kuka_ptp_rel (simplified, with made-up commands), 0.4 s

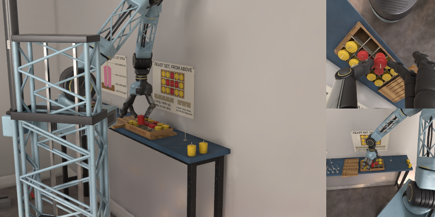R joints 54 37 51 126 -45 39 -65, 561 -100 102, -1 2 -100, -8 100 2, 34, tips 0 -30 176, 30 94 177, 0 27 178, -30 95 176. Torso joints 494. Camera -1497 -779 609, 94 26 -22, 26 -97 0

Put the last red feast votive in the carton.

PTP_REL {A1 -0.74, A2 0.59, A3 -1.04, A4 0.16, A5 -0.92, A6 -0.80, A7 0.68}
GRIP(18.6)
